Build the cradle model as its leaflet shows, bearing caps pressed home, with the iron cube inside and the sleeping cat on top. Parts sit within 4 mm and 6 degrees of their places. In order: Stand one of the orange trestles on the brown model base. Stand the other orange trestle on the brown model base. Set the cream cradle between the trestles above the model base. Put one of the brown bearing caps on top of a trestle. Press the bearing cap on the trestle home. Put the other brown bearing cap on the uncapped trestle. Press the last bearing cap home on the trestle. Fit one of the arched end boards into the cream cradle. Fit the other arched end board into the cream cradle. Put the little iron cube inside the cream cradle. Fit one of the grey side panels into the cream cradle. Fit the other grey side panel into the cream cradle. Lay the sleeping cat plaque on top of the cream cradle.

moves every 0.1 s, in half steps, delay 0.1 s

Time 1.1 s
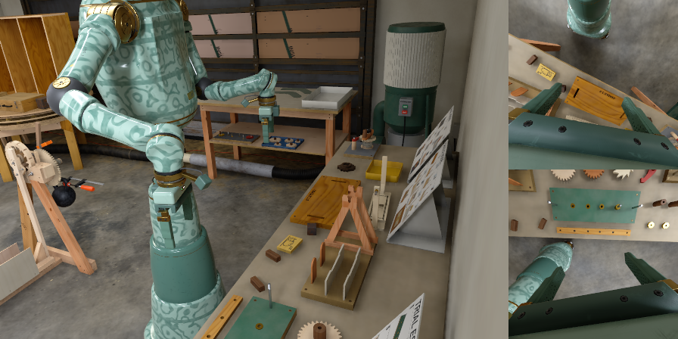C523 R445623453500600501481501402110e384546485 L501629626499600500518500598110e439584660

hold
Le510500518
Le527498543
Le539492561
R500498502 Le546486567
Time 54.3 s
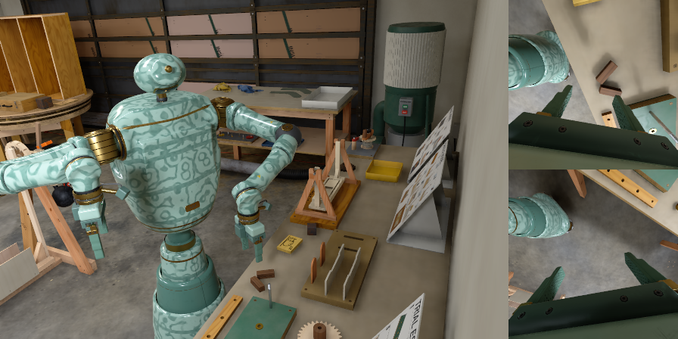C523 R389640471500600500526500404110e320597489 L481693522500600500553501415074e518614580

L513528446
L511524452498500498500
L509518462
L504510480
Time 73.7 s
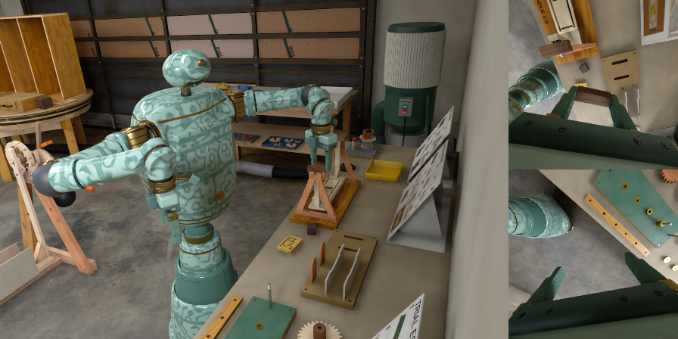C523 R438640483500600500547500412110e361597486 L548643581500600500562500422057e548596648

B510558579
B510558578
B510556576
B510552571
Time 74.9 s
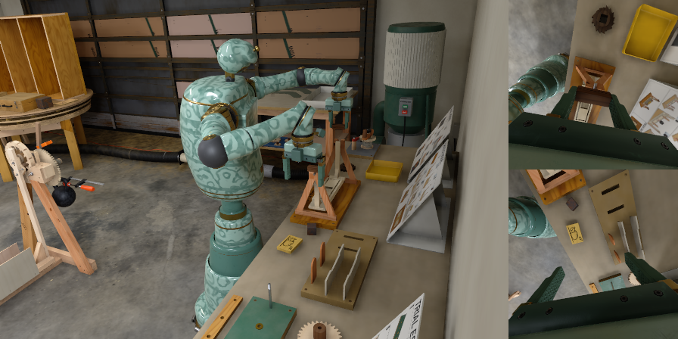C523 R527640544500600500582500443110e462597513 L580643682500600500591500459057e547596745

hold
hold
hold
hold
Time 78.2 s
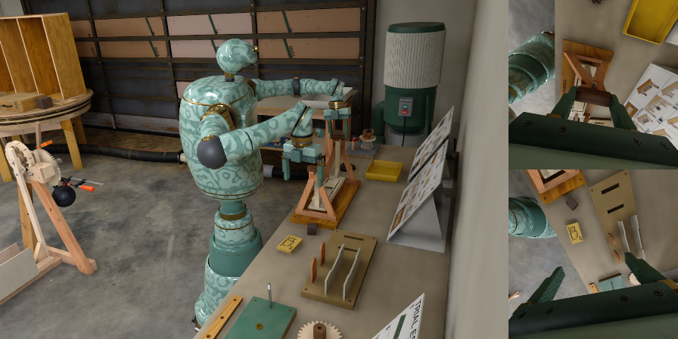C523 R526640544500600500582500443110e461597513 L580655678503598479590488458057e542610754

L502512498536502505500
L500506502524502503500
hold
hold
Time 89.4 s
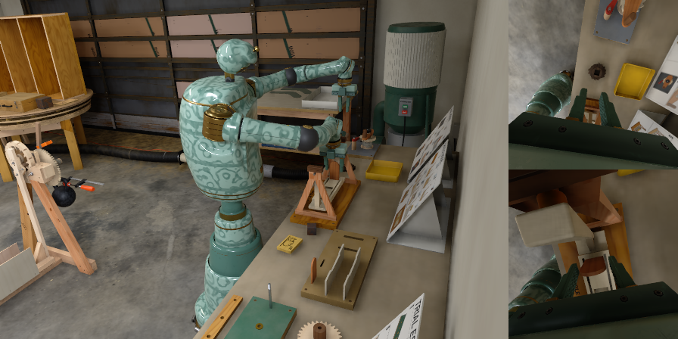C523 R572684661508598518590500457055e534618588 L596640732500600500590500456024e533599765

R473478445496514502500e499468444
R466486413494524504500
R467490389492532506500
R477488373490540508500
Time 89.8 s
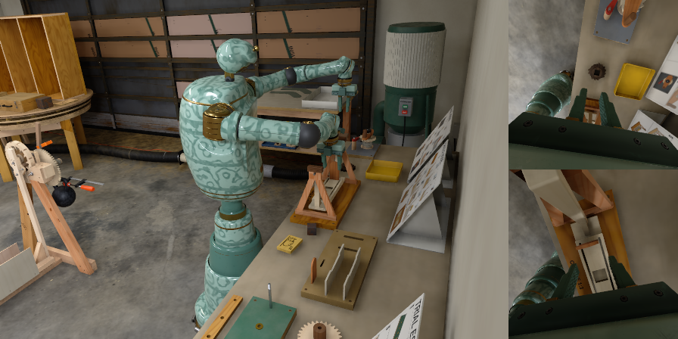C523 R567679650509599514585500448055e533611577 L596640732500600500590500456024e533599765

R489486366488544512500
R495486362488548514500
R497488362488550514500
R497492362488548516500
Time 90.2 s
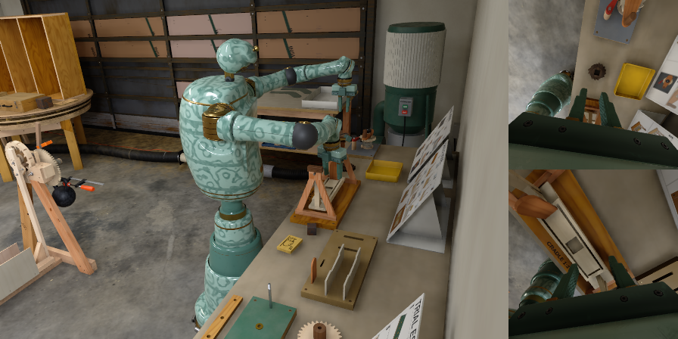C523 R564676623505600505566500424055e528605558 L596640732500600500590500456024e533599765

R493498364490546518503
R487504366490544520500
R479508366490542520500
R471512369492540520500
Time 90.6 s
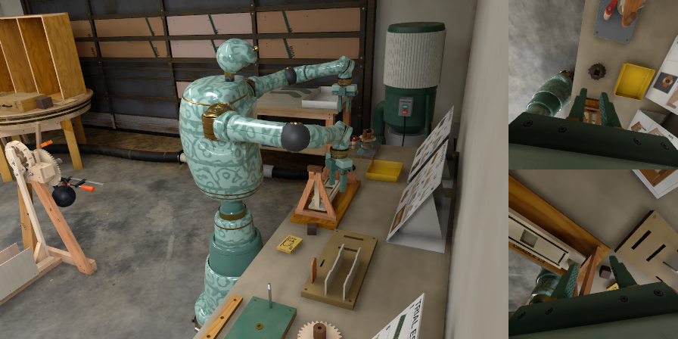C523 R563676595493600498537501407058e520601544 L596640732500600500590500456024e533599765

R463512371494536520500
R457514373496534520500
R453512377496532520500
R447512377498530520500
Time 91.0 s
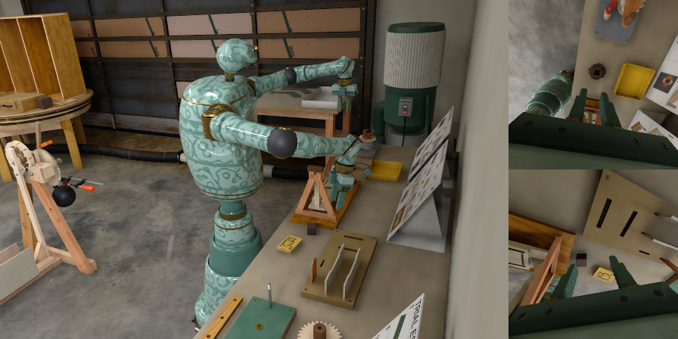C523 R556678568479598498510501401058e509601533 L596640732500600500590500456024e533599765

R445510379500530518500
R443510381500530518500
R441508381500530516500
R441506383502530514500
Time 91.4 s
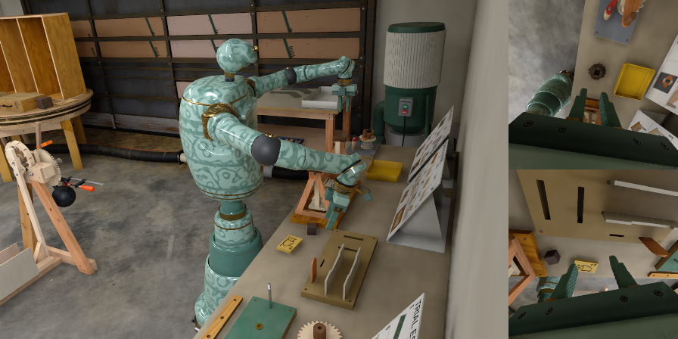C523 R545681542466594505488501401058e498602524 L596640732500600500590500456024e533599765

R439506387502532512500
R442504395502530508500
R452504411500524506500
R464502433500518504500
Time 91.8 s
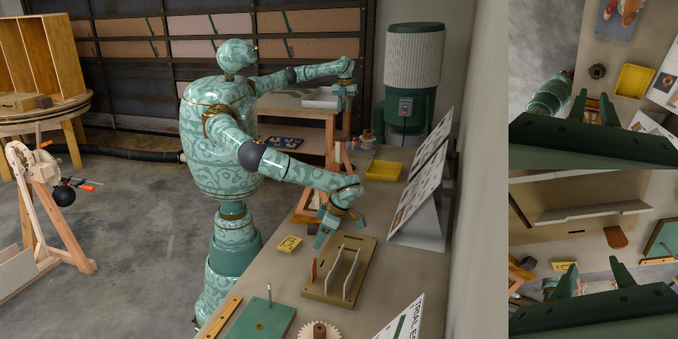C523 R533682518460590515466501406058e488604519 L596640732500600500590500456024e533599765

R479500462498512502500
R492500484
hold
hold
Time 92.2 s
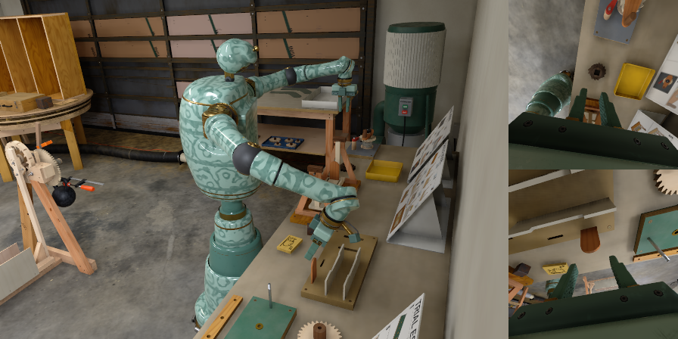C523 R528682509460590519456500410058e485605518 L596640732500600500590500456024e533599765

R500516500
R500534500e514510506
R500554500e520520510
R502560500e522530511
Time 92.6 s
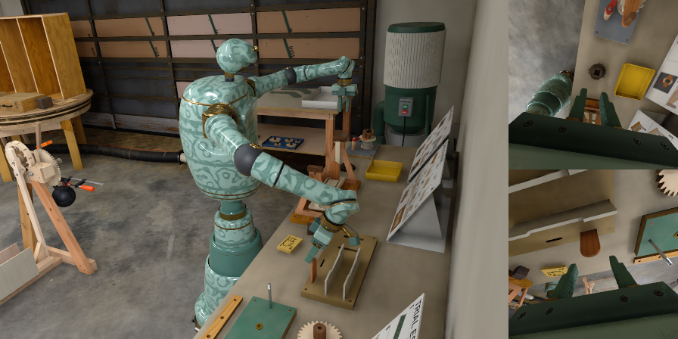C523 R527686508460590519457500410058e487607519 L596640732500600500590500456024e533599765

R500556500e520530512
R500542500
R500524500
R500510500500500498460
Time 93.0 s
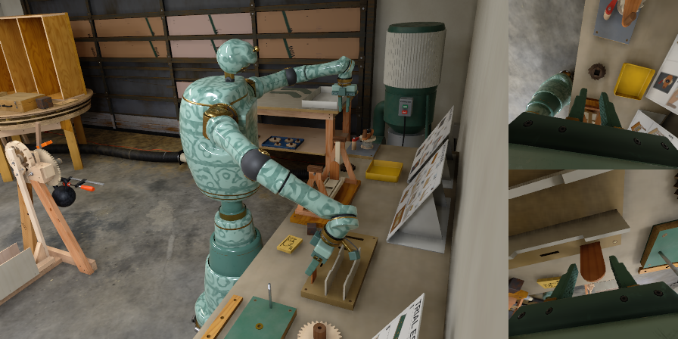C523 R528698508460590519457500410058e491612521 L596640732500600500590500456024e533599765

R500504500500500498460
R498500500500500500460
hold
hold
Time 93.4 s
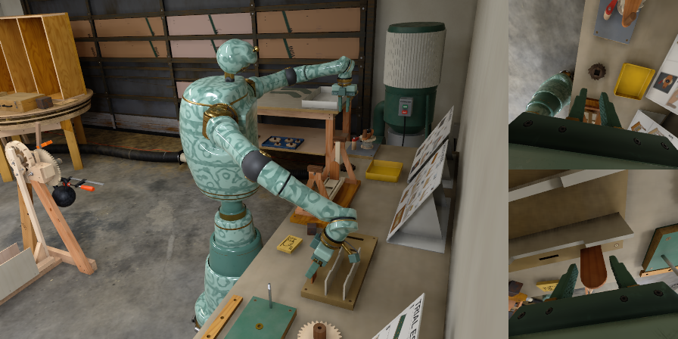C523 R528699508460590519457500410058e491613522 L596640732500600500590500456024e533599765

R500500500500500500460
R500500500500500500490
R500500500500500500490
R500496500500500500490
R498478500
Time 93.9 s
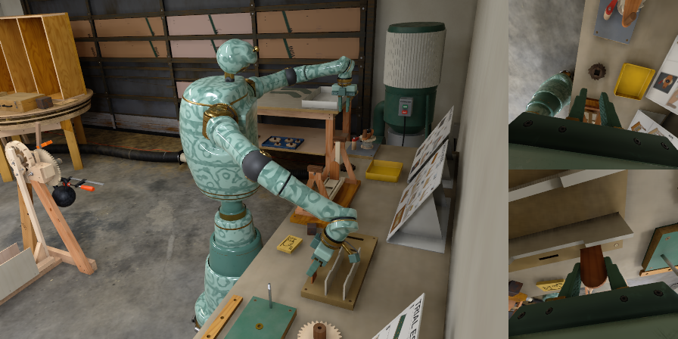C523 R528699508460590519457500410040e492613522 L596640732500600500590500456024e533599765

R498458502
R502456506500492500500
R508468516500482500500
R525474539500468500500
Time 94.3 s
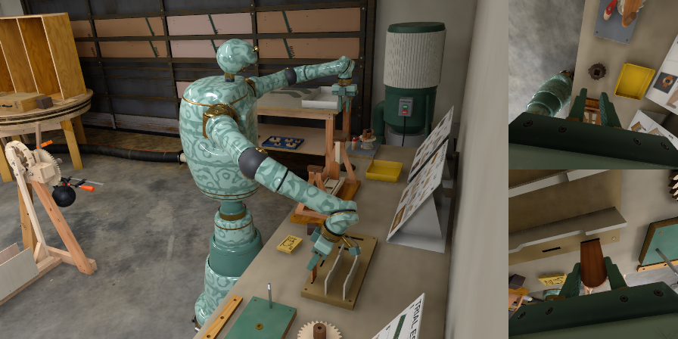C523 R528693509460590518459500409040e489610520 L596640732500600500590500456024e533599765

R537474563500460500500
R550470587500456500500
R556466605500456500500
R561466611500458500500e563478537
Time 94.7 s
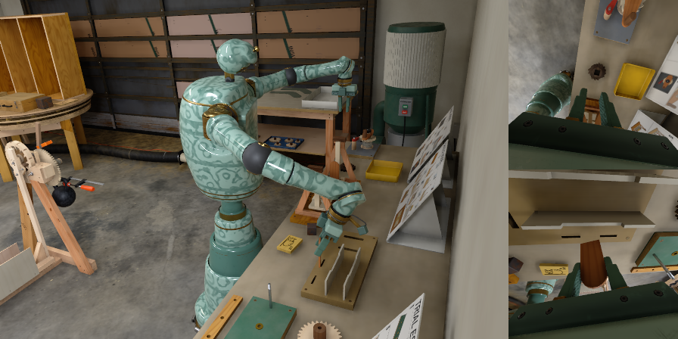C523 R535687521457590506484500401040e494606522 L596640732500600500590500456024e533599765

R561470611502462502500
R559474615502460502500
R557478615500460500500
R553480617500460498500
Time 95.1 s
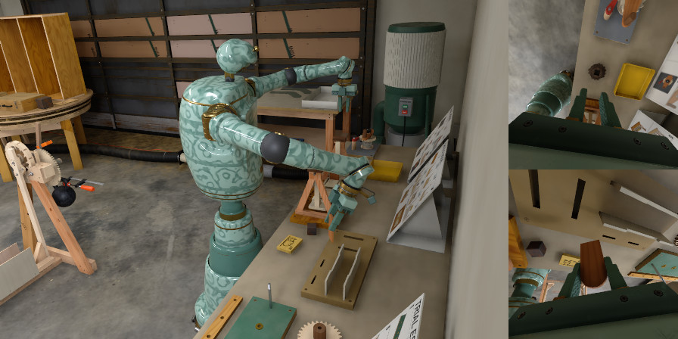C523 R548681545456590493515500401040e508603531 L596640732500600500590500456024e533599765

R551482619500458500500
R545484623500456500500
R539488623500458500500
R527494623502458498500
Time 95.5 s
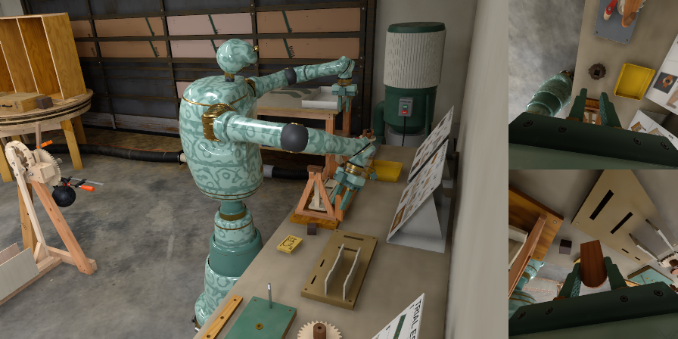C523 R559677570460589480544499410040e522602547 L596640732500600500590500456024e533599765

R513500622502458498500
R495506620502458500500
R479512613500458500500
R460518601500458500500
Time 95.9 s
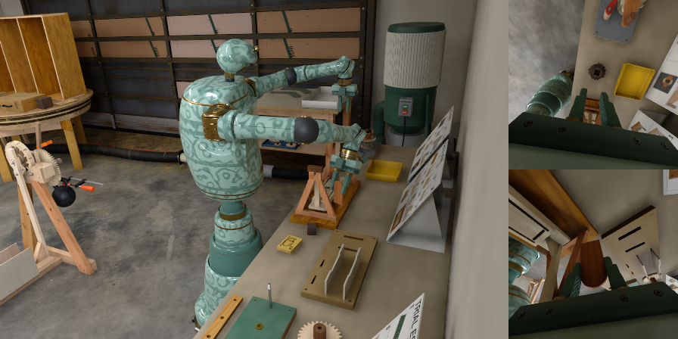C523 R562677596469590469570500428040e531602565 L596640732500600500590500456024e533599765

R450520587500460500500
R454518565502468500500
R463512545502476500500
R479506523500486500500
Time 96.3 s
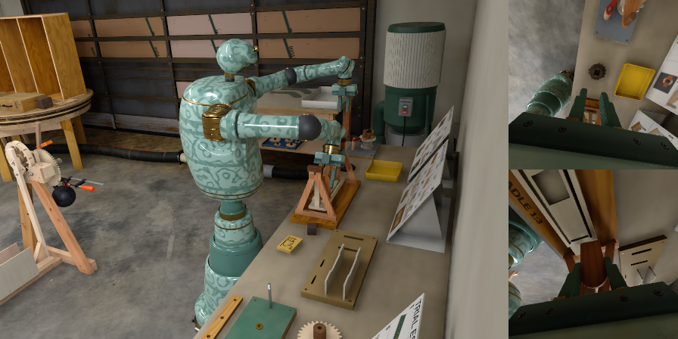C523 R553681614479590461587499451040e534605576 L596640732500600500590500456024e533599765

R492502506
hold
hold
R500504498502502500500
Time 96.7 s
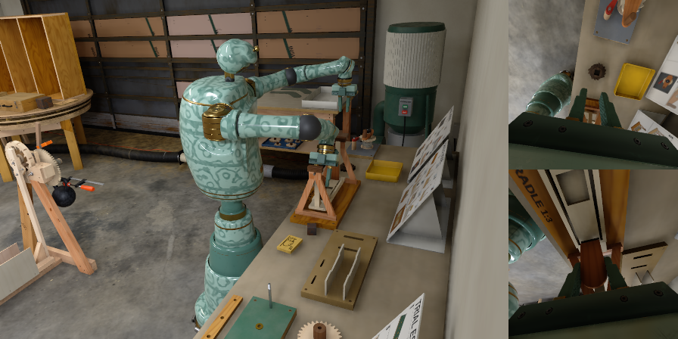C523 R551682617481590460590499457040e534605577 L596640732500600500590500456024e533599765

R500510498
R498514498502500500500
R498514498
R500514498
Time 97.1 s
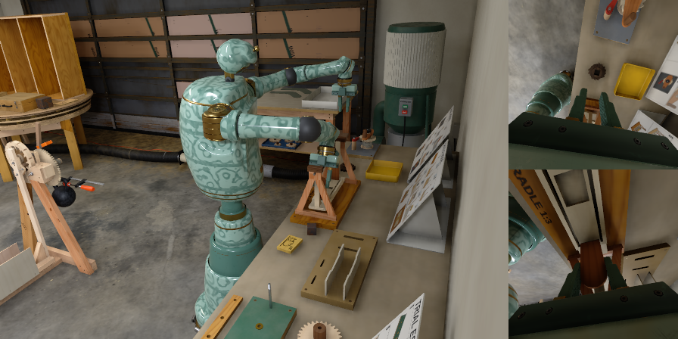C523 R551684617481590461590500456040e534607577 L596640732500600500590500456024e533599765

R500514500
hold
R498504500
hold
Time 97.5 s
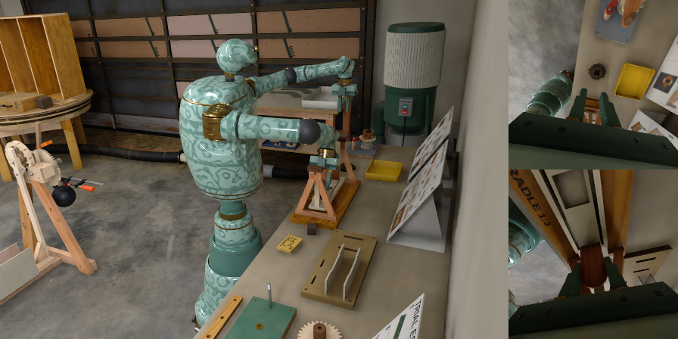C523 R551686617481590461590500456040e534608577 L596640732500600500590500456024e533599765

hold
R498504498500500500515
hold
hold
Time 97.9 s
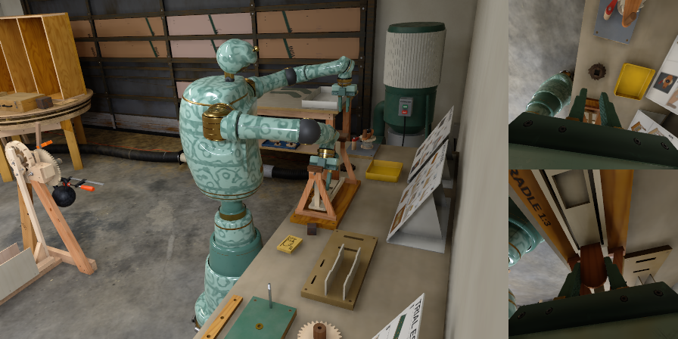C523 R551686617481590461590500456052e534609577 L596640732500600500590500456024e533599765

hold
R500488500
R500468500
R500448500
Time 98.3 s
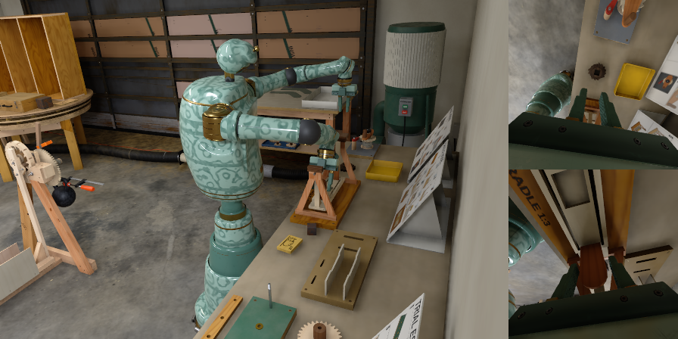C523 R551686617481590461590500456055e534608577 L596640732500600500590500456024e533599765

R500432502502500498500
R508432496506500498500
R522446485508498498500
R539466465510496496500
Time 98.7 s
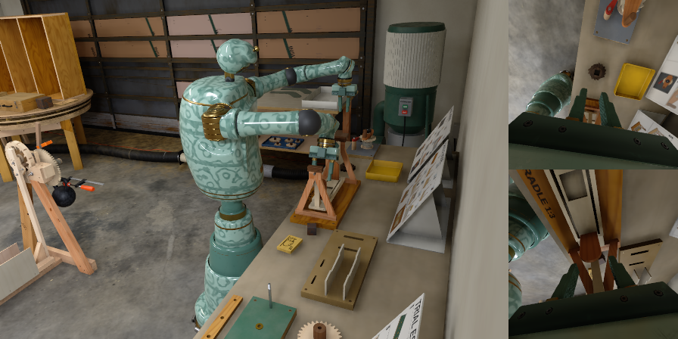C523 R552673617482591463590500457055e534599574 L596640732500600500590500456024e533599765

R561482443512494494500
R562500421516490494500
R552518407518486492500
R532534399520484492496
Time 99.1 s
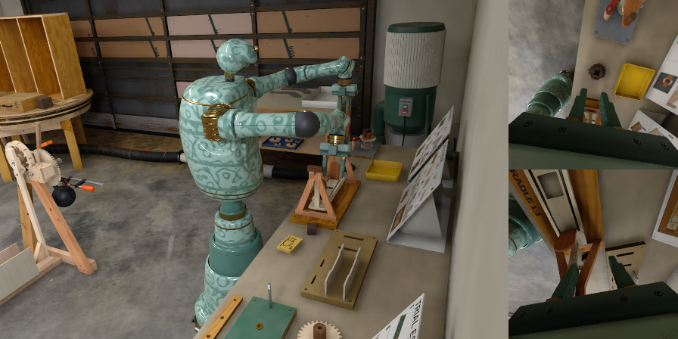C523 R563669606487595471592501461055e530599563 L596640732500600500590500456024e533599765

R510546400522482491500
R484554410520482492500
R462558431518482494500
R441560455518484496500
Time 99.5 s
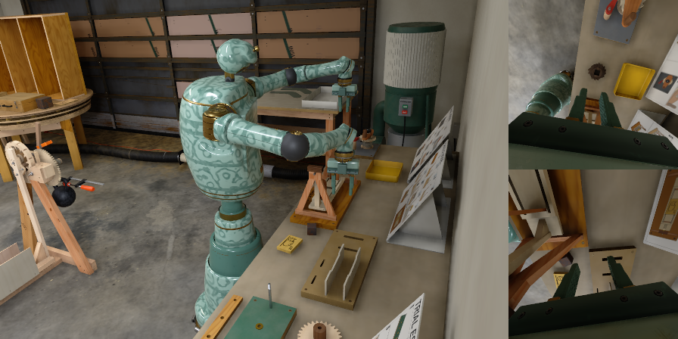C523 R565678586495599485596500473051e518610543 L596640732500600500590500456024e533599765

R419562478516486496500
R410558494514488496500
R408552506510490498500
R422540510506492500500
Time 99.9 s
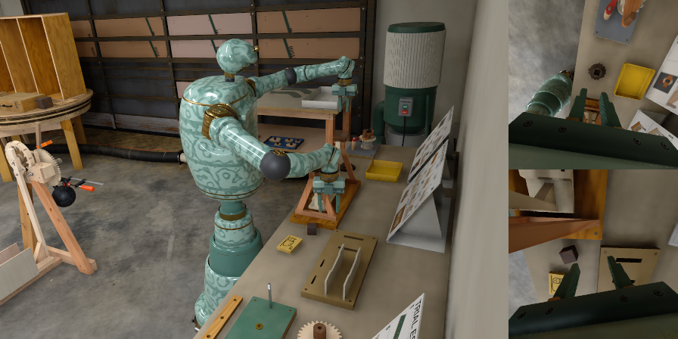C523 R550691580500600497599500483051e503619530 L596640732500600500590500456024e533599765

R440528509504494500500
R464516507
R484506502
R496502500500500502500
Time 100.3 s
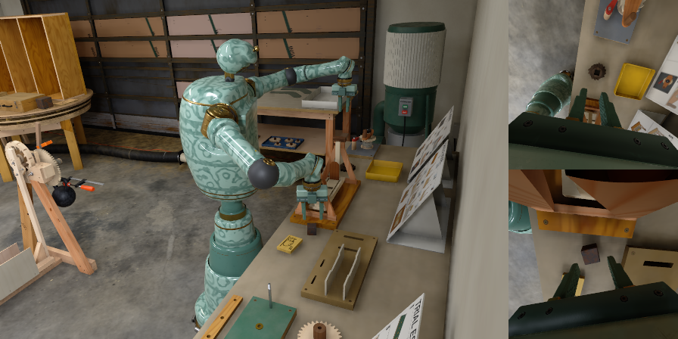C523 R537697581501600500599499488051e495622526 L596640732500600500590500456024e533599765

hold
hold
hold
R498522502
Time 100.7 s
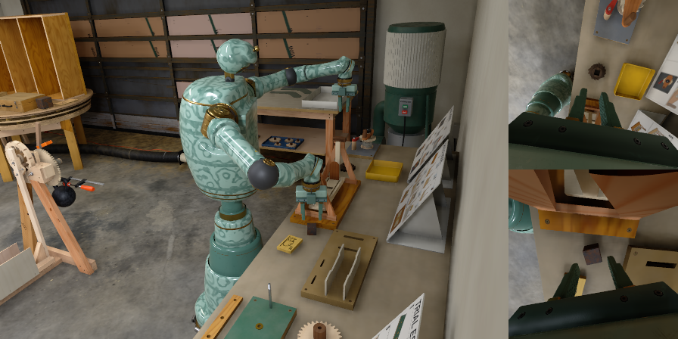C523 R537698581500600500599500488051e495622526 L596640732500600500590500456024e533599765

R498546504
R498554502
R500548502
R500532500
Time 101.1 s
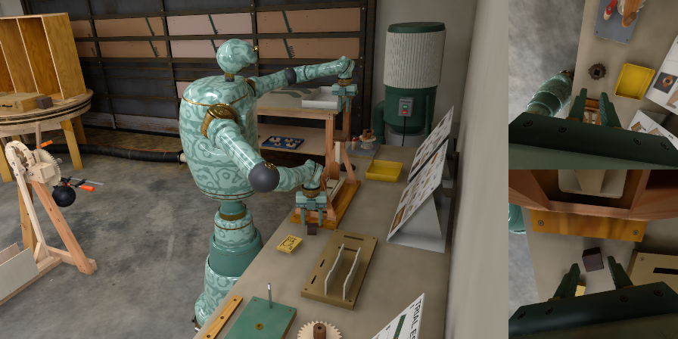C523 R537705582500600500599501488051e495626527 L596640732500600500590500456024e533599765

R500516500500500500460
R498504500500500500460
R498500500500500500460
R500498500500500500490
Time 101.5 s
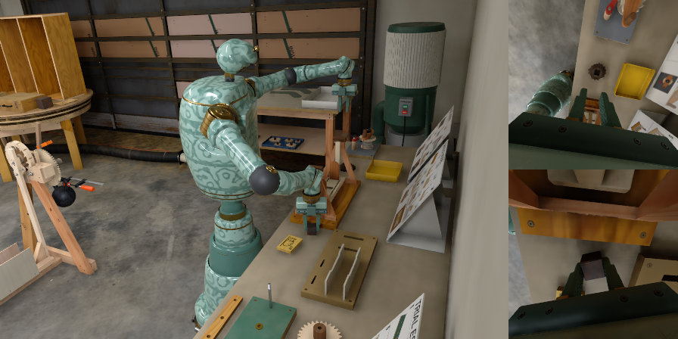C523 R537710582499600500599501488034e496628528 L596640732500600500590500456024e533599765

R500496500500500500490
R500478500500500498490
R502458500
R520448496500502500500
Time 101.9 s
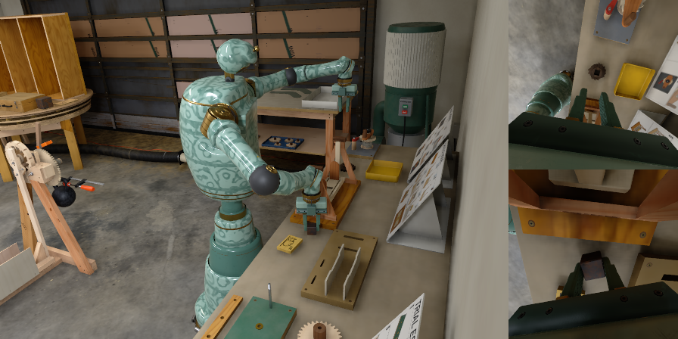C523 R537709582500600500599500488035e495628528 L596640732500600500590500456024e533599765

R544448493
R576446492500504500500
R600446498500506500500
R606450520500508500500
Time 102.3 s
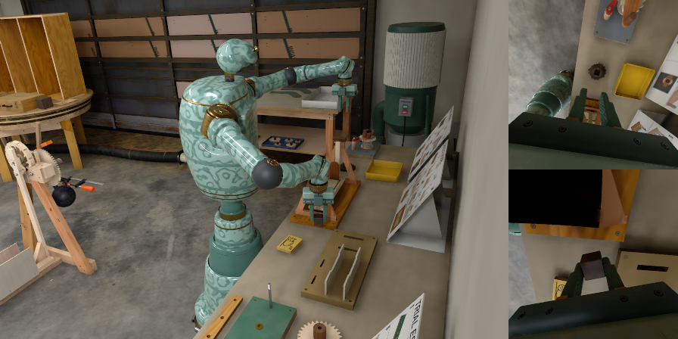C523 R546698581500600500599500486035e499623529 L596640732500600500590500456024e533599765

R599456544500508498500
R578466576500508498500
R556474601500508498500
R533482619500510498500
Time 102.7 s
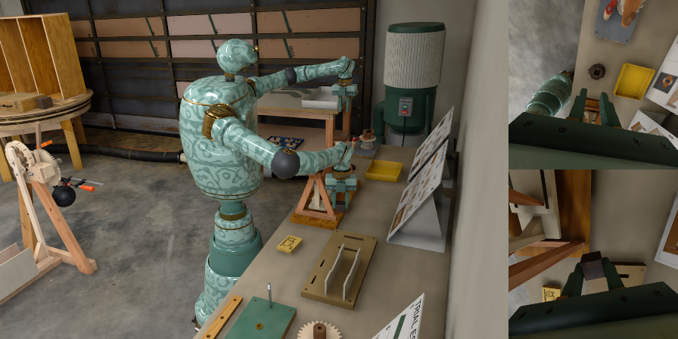C523 R566690589499600500598501480035e514620541 L596640732500600500590500456024e533599765

R513490628500512498500
R493500630500514498500
R481504626500516500500
R469510617500518500500
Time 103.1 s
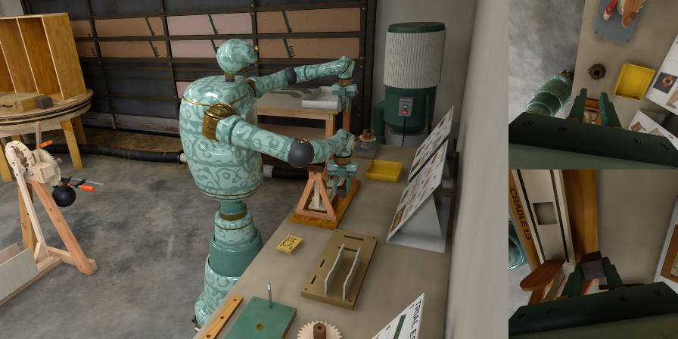C523 R570688615500600500596500472035e526620559 L596640732500600500590500456024e533599765

R462512601502520500500
R464512577502518498500
R473508553500512500500
R485504526500506500500
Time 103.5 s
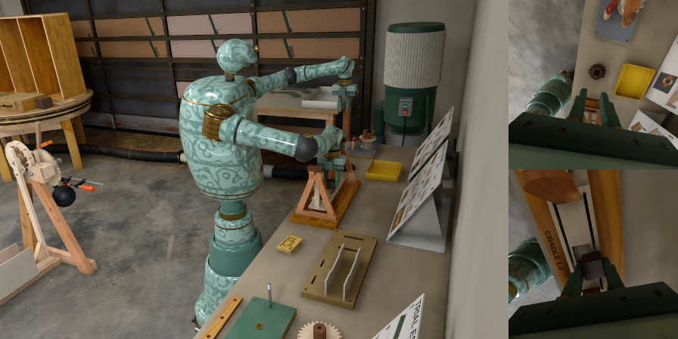C523 R564691637500600500591500459035e531621573 L596640732500600500590500456024e533599765

R494500508
R498498500
hold
hold
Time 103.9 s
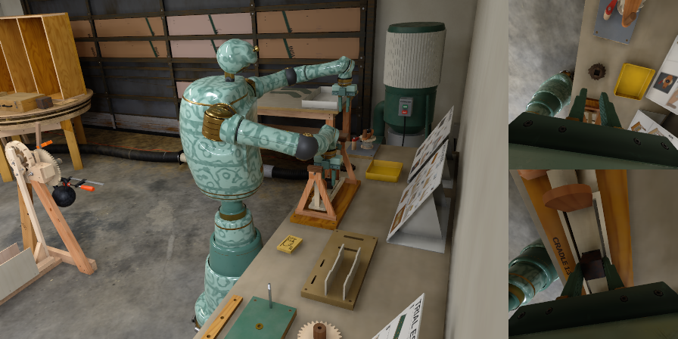C523 R562692640500600500590500457035e531622576 L596640732500600500590500456024e533599765

hold
R498500500
R498504500
R498510500
R498512500
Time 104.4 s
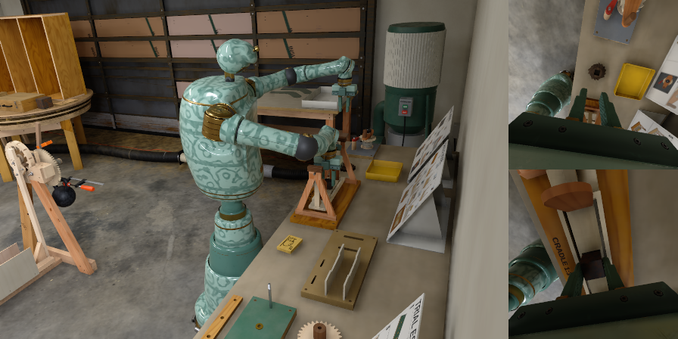C523 R562693640500600500590500457035e531622576 L596640732500600500590500456024e533599765

R498514500
R498512500
R500506500
hold
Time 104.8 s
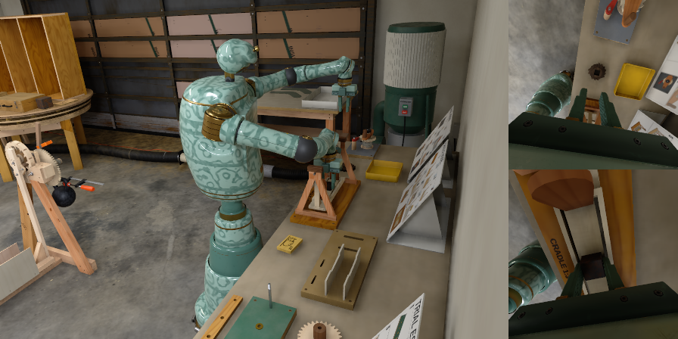C523 R562696640500600500590500457035e531624577 L596640732500600500590500456024e533599765

hold
hold
hold
hold
